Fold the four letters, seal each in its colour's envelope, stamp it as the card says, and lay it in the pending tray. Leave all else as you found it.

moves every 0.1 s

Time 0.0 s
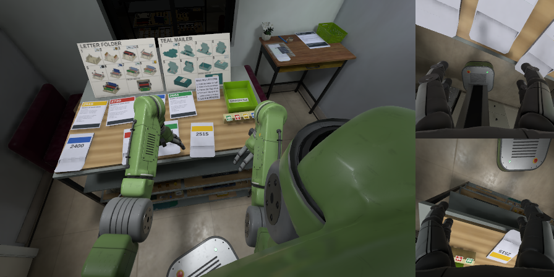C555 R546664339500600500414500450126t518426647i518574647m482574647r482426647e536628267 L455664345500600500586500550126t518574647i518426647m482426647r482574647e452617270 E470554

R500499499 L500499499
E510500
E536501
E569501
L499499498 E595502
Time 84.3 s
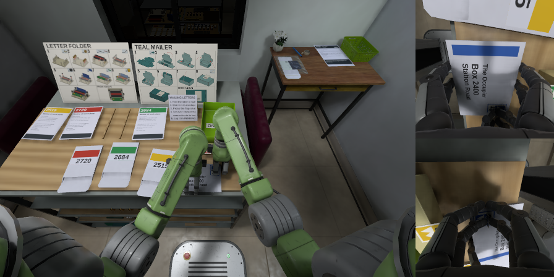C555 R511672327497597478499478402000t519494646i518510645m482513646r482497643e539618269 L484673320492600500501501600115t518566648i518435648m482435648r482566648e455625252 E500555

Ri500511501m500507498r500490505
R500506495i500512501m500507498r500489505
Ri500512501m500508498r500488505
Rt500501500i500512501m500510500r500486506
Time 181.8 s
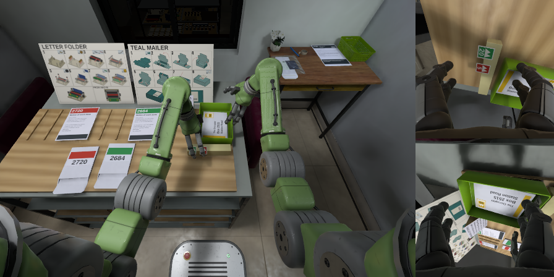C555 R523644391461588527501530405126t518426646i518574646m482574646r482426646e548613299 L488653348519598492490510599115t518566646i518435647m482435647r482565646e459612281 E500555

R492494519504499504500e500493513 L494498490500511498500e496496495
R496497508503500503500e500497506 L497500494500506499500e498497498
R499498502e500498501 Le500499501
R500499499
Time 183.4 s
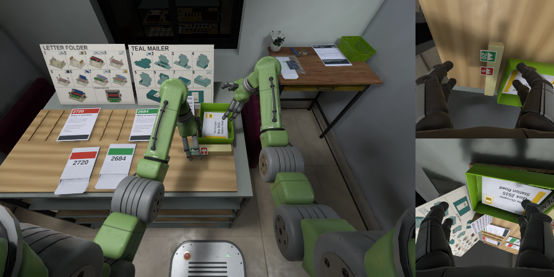C555 R521643395457585530500533406126t518426646i518574646m482574646r482426646e547612302 L486654346519598491497510599115t518566646i518435647m482435647r482565646e457612279 E500555

B501525500
B501532500
B501538500
B502543500
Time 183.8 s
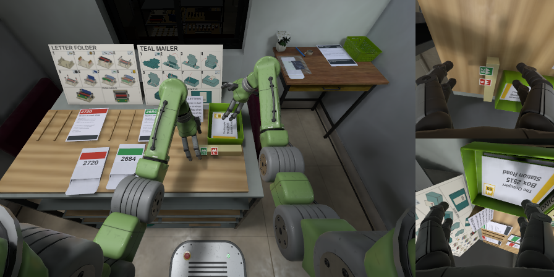C555 R521643395457585530500533406126t518426646i518574646m482574646r482426646e548612302 L486654346519598491497510599115t518566646i518435647m482435647r482565646e458612279 E500555

B502548500
B502552500
B502557500
B502561500
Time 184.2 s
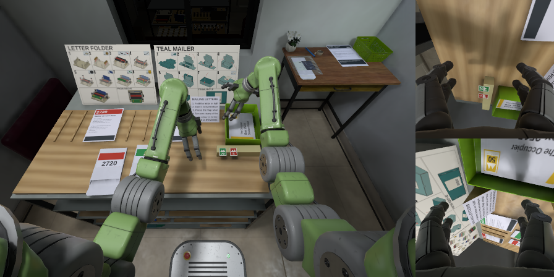C555 R521643395457585530500533406126t518426646i518574646m482574646r482426646e548612302 L487654346519598491497510599115t518566646i518435647m482435647r482565646e458612279 E500555

B502564500
B502567500
B503569500
B503571500
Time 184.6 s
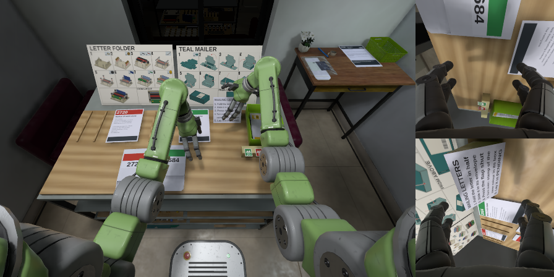C555 R521643395458585530500533406126t518426646i518574646m482574646r482426646e548612302 L487654346520598491497510599115t518566646i518435647m482435647r482565646e458612279 E500555

B503572500
B502572500
B502572500
B502571500
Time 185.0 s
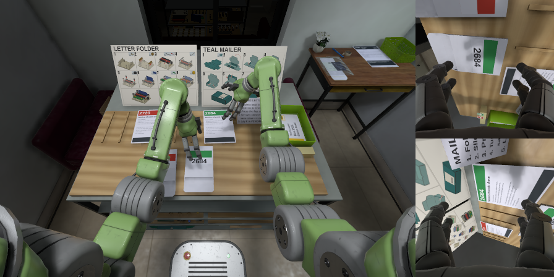C555 R522644395458586530500533406126t518426646i518574646m482574646r482426646e545612301 L487654346520598491497510599115t518566646i518435647m482435647r482565646e455612279 E500555

B503570500
B503567501
B502565500
B502562500
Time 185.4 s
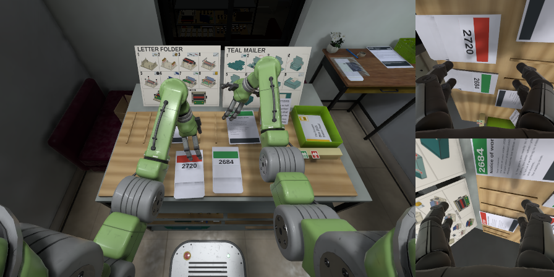C555 R522643395458586530500533406126t518426646i518574646m482574646r482426646e549612302 L487654346520598491497510599115t518566646i518435647m482435647r482565646e459612279 E500555

B502558500
B502553500
B502548500
R502499499500500500500 B502543500
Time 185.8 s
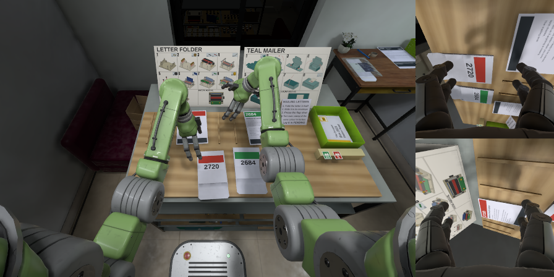C555 R522643395458586530500533406126t518426646i518574646m482574646r482426646e547612302 L487654346520598491497510599115t518566646i518435647m482435647r482565646e457612279 E500555

B501537500
B501531500
B501526500
B501519500
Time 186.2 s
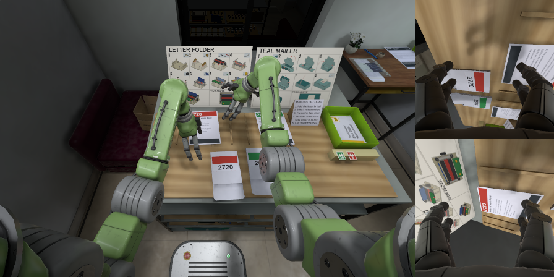C555 R522643395458586530500533406126t518426646i518574646m482574646r482426646e549612302 L487654346520598491497510599115t518566646i518435647m482435647r482565646e459612279 E500555

B500512500
B500506500
hold
hold
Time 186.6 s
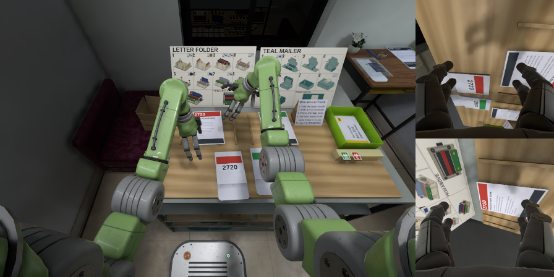C555 R522643395458586530500533406126t518426646i518574646m482574646r482426647e549612302 L487654346520598491497510599115t518566646i518435647m482435647r482565646e459612279 E500555

hold
hold
hold
hold
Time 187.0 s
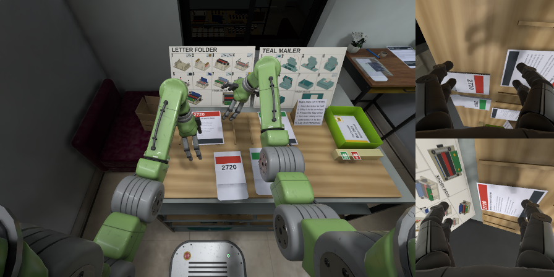C555 R521643395458586530500533406126t518426646i518574646m482574646r482426646e548612302 L487654346519598491497510599115t518566646i518435647m482435647r482565646e458612279 E500555

Rt500510505i500493503m500493503r500507503
Rt500543511i500478508m500477508r500522508
Rt500574505i500456510m500454510r500545510
Rt500593485i500449507m500446507r500554507
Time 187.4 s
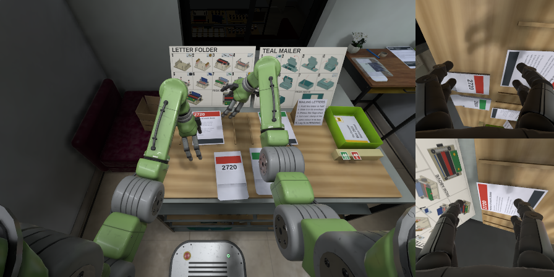C555 R521643395458586530500533406072t518467657i518555653m482554654r482445654e548612302 L487654346520598491497510599115t518566646i518435647m482435647r482565646e458612279 E500555

Rt501571476i500454502r500540503
Ri500471499m500479500
Rt500516489i500487499m500488498r500512498
Rt498508494i500482497m500492497r500508497
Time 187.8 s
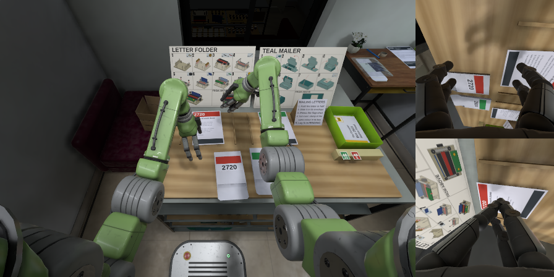C555 R521643395458586530500533406000t518521645i518531658m482515657r482485657e548612302 L487654346520598491497510599115t518566646i518435647m482435647r482565646e458612279 E500555

Rt495502497i500475487m500490488r500510488
Rt487488500i500477469m500493471r500507471
Rt485480501i500484456m500502461r500499461
Rt488481501i500489459m500504466r500496466
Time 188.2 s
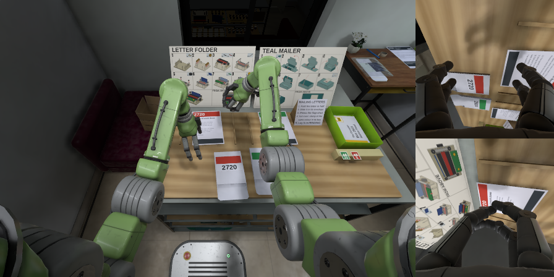C555 R521643395458586530500533406000t509515645i518520645m482506639r482494639e548612302 L487654346520598491497510599115t518566646i518435647m482435647r482565646e458612279 E500555

Rt495490500i500500476m500504480
Rt497496500m500503490r500497490
Ri500501497r500498495
Rm500502497 Lt500502500i500498500m500498500r500502500
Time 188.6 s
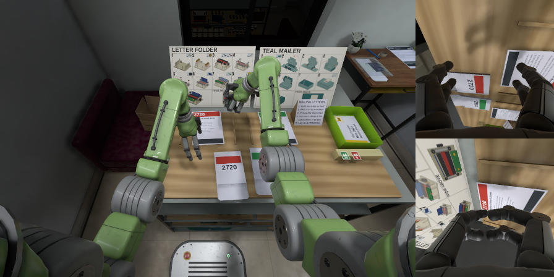C555 R521643395458586530500533406000t500499646i518512610m482510610r482490609e548612302 L487654346520598491497510599115t518566646i518435647m482435647r482565646e458612279 E500555

R500504502 L500503499t500507500i500493500m500493500r500508500
R499510506t500499501 L501509498t500508500i500492500m500492500r500509500
R499519512t500501500i500499500 L503516498i500494500m500494500
R498527517t500500501i500499499 L504521498
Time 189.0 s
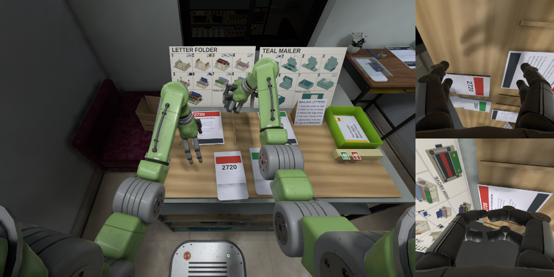C555 R521646397458586530500533405000t500498647i518512609m482511608r482489608e548612304 L487656346520598491497510599126t518573646i518427647m482427646r482573646e459614278 E500555

R498532520t500502500 L504520499
R498534521 L502515499
R499527517 L501508499
R499518511 L500502498500499500500
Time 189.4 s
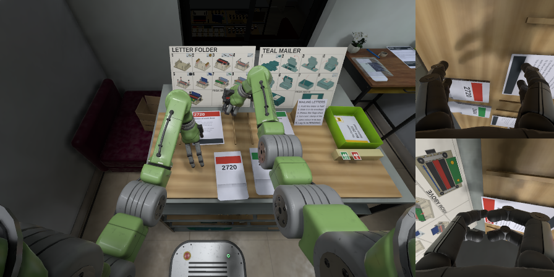C555 R520661406457586529500532405000t500500647i518511608m482511608r482489608e548608310 L489664346520598491497510599126t518574646i518426647m482426646r482574646e459618277 E500555

R500509505 L500499498
L500499498500500500500
hold
hold
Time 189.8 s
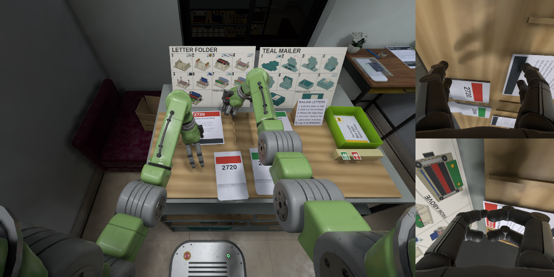C555 R521663408458586530500533405000t500500647i518511608m482511608r482489608e548607312 L489664346520598490497510599126t518574646i518426647m482426646r482574646e459618278 E500555

R499499499
hold
hold
hold
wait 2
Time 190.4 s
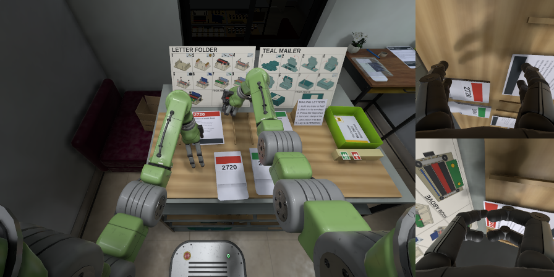C555 R520663408458586530500533406000t500500647i518511608m482511608r482489608e548607312 L489664346520598490497510599126t518574646i518426647m482426646r482574646e459618278 E500555

hold
R500499498
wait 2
R500502498 L499505499
R499507498 L499512499
R499509499500499500500 L500515499
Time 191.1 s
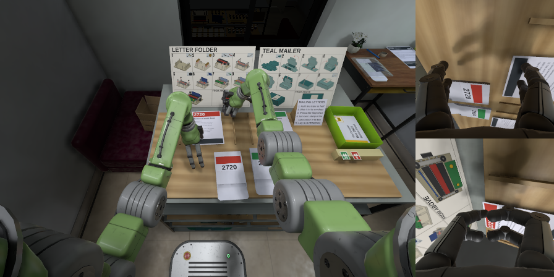C555 R520664408458586530500533406000t500500647i518511608m482511608r482489608e548608311 L489666346519598490497510599126t518574646i518426647m482426646r482574646e459619278 E500555

R499509499 L500513499
R499509499 L500510499
R499510498 L500508499
R499508498500500500500
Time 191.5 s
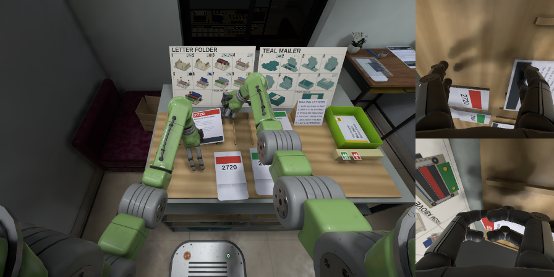C555 R520669408457586529501533405000t500500647i518511608m482511608r482489608e548607312 L489671346520598490497510599126t518574646i518426647m482426646r482574646e459622277 E500555

R498507498
R496505499
R493503498 Lr500499501
R491499498
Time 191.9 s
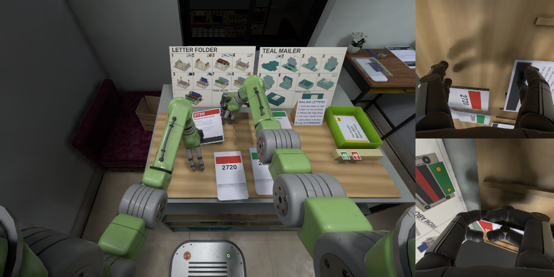C555 R519672408457586529501532405000t500500647i518511608m482511608r482489608e547607313 L489671346520598491497510599126t518574646i518426647m482426646r482574646e459622277 E500555

R490498498
R491493497
R493489496
R495485494 L500501499499500502500
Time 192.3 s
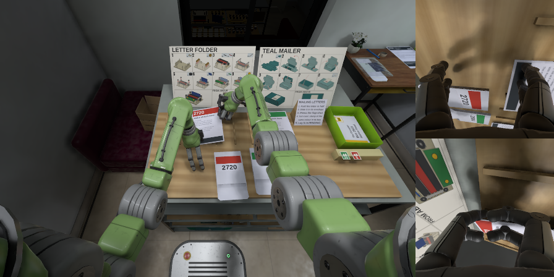C555 R515670407458586529501533405000t500500647i518511608m482511608r482489608e545608312 L489671346520598491497510599126t518574646i518426647m482426646r482574647e459622277 E500555

R495482492 L501501499499500505500
R495479488500498500500 L502501499499500508500t500500501
R495476484501496501500 L503501498499500509500
R497475478502494502500 L503501498499500510500r500499500
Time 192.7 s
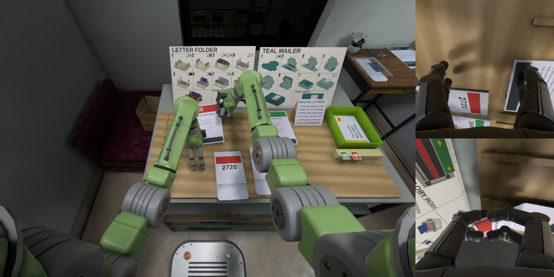C555 R513662403457585529503533406000t500500647i518511608m482511608r482489608e545611308 L489671346510599491496509599126t518574647i518426647m482426646r482574647e461621278 E500555

R499477473502493503500 L503501499498500510500
R500481469501492504500 L502501499498500507500
R500487466501491505500 Lt500500499
R501493466501492505500
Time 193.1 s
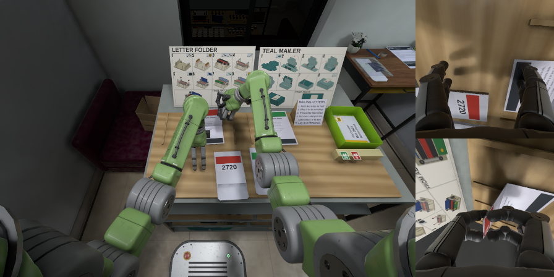C555 R512654393451583527510536407000t500500647i518511608m482511608r482489608e546618299 L490671346501600490495510599126t518574647i518426647m482426646r482574646e464619280 E500555

R501498467500493504500
R501503471499493503500 L500500498
R501508476499494503500
R501511482499495503500 L500500499
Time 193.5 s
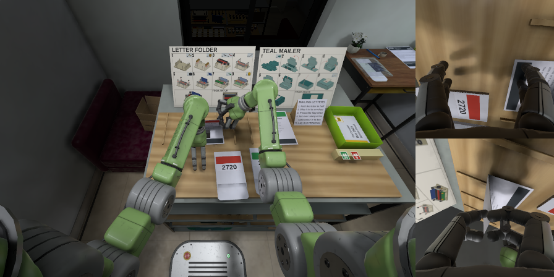C555 R513654380444580523517538409000t500500647i518511608m482511608r482489608e548623290 L490671346501600490495510599126t518574646i518426647m482426646r482574646e464619280 E500555

R501514486498496502500 L500499498
R501515490498498501500 L499494494
R500517492497500499500 L499488489500500499500
R499516495496502497500 L499482482500500500500
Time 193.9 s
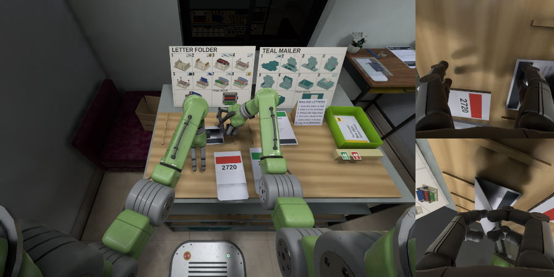C555 R513661375442579518520535408000t500500647i518511608m482511608r482489608e549626287 L490669344501599490495510599126t518574646i518426647m482426646r482574647e463619278 E500555

R499517496494503496500 L500481477500500502500r500501500
R499516496493504495500 L501483480500500504500
R499515496493505494500 L501488489499500505500
R499512497494505494500e497500503 L501496503499500502500e504487507
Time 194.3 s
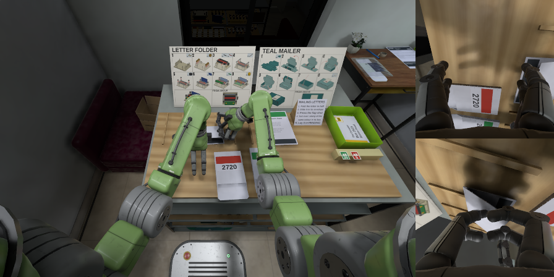C555 R513668374448585513517525405000t500500647i518511608m482511608r482489608e547626289 L490663337497599490494510599126t518574646i518426647m482426646r482575647e463615273 E500555

R499508498496504496500e496500503 L500503516499500499500r500499500e502491515
R500503499498502498500 L498508525500500497500e502496521
Re500500501 L498512527500500496500e502503523
R501493498 L498514522
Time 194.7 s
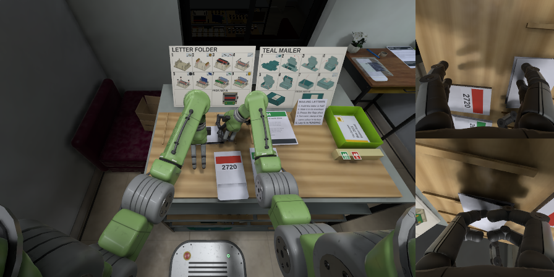C555 R513670373452587512514521403000t500500647i518511608m482511608r482489608e546626289 L490665344499599489494511599126t518574646i518426647m482426646r482574647e464613280 E500555

R502486496499500499500 L499514516
R499485493494501497500 L499509507
R495488489488502495500
R491492488483502493500
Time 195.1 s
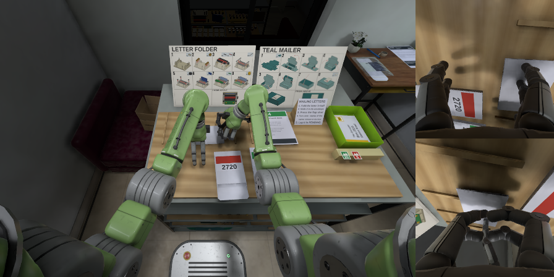C555 R513665370456589505513512402000t500500647i518511608m482511608r482489608e545621291 L489669350500599489495511599126t518574646i518426647m482426646r482574647e464614284 E500555

R490495488482502493500 L500499499501500500500
R492498491485502494500
R495498494490501496500
R498498496495501498500
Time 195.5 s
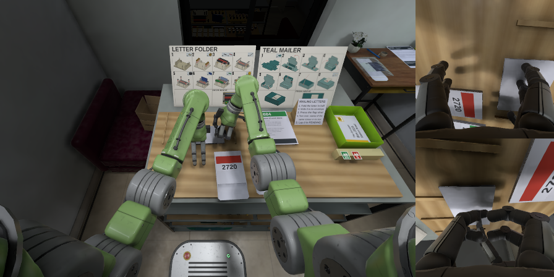C555 R510664367463592488511491401000t500500647i518511608m482511608r482489608e542613298 L490669350500599490495510599126t518574646i518426647m482426646r482574647e465614284 E500555

hold
hold
hold
hold
